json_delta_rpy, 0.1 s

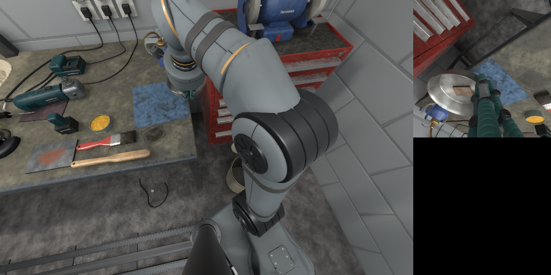R 141 563 989, 12 31 -94, -35 -88 -33, 7. Base. Camera -22 219 1394, 26 37 -89, 82 -57 0

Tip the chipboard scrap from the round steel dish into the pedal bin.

{"arm": {"grip": 0.00}, "base": {"forward": 10.3, "left": -4.7, "turn_left": 0.9}}
